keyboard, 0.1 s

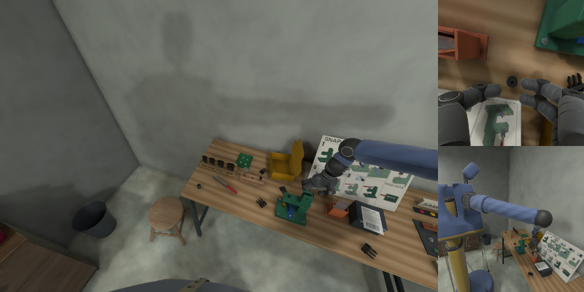R 525 840 476, 2 100 5, -97 1 24, 32, tips 0 -28 159, 15 26 161, -15 26 160. Base. Camera 882, 0 70 71, 100 1 0

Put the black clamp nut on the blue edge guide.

> f4 w1 x1
